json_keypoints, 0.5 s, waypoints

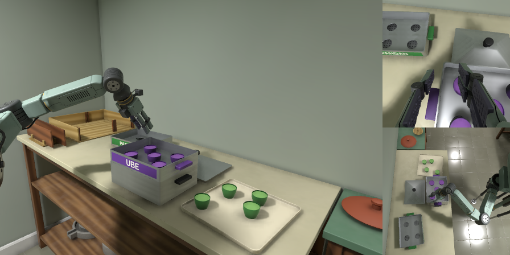R 778 212 199, 56 19 -81, 32 -95 0, 45. Base. Camera 265 -701 485, 63 73 -27, 76 -64 2
{"arm": {"points": [711.0, 190.2, 296.2, 767.4, 243.3, 198.9, 788.0, 181.7, 199.0]}, "base": [0.0, 0.0, 0.000]}

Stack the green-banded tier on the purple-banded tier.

{"arm": {"points": [864.4, 304.2, 267.7, 927.5, 357.3, 174.7, 946.6, 295.4, 174.8]}, "base": [0.0, -0.2, 0.000]}
